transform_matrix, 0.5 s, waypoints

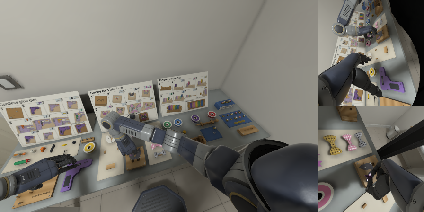R 393 80 59, 16 16 -97, -83 -51 -22, 4, tips 18 33 106, 18 60 108, 7 45 66, -10 42 58, -21 41 53. L 310 354 179, 27 17 -95, -43 90 4, 96, tips 15 12 123, 21 -106 124, 4 -106 125, -13 -107 122, -28 -104 102. Base. Camera 110 -19 688, 66 -18 -73, -26 -96 0
right matrix: 0.528 -0.833 0.163 0.393 -0.847 -0.505 0.163 0.080 -0.053 -0.224 -0.973 0.059; gripper: 0.004; thumb: 0.018 0.033 0.106; index: 0.018 0.060 0.108; middle: 0.007 0.045 0.066; ring: -0.010 0.042 0.058; little: -0.021 0.041 0.053
left matrix: -0.860 -0.434 0.267 0.310 -0.402 0.900 0.170 0.354 -0.314 0.039 -0.949 0.179; gripper: 0.096; thumb: 0.015 0.012 0.123; index: 0.021 -0.106 0.124; middle: 0.004 -0.106 0.125; ring: -0.013 -0.107 0.122; little: -0.028 -0.104 0.102
base: 0.000 0.000 0.000

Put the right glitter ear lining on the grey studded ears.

right matrix: 0.894 -0.448 0.010 0.372 -0.448 -0.894 0.008 0.040 0.005 -0.011 -1.000 0.041; gripper: 0.000; thumb: 0.018 0.035 0.104; index: 0.018 0.055 0.106; ring: -0.011 0.042 0.058; little: -0.021 0.041 0.052
left matrix: -0.860 -0.434 0.267 0.310 -0.402 0.900 0.171 0.354 -0.314 0.039 -0.948 0.179
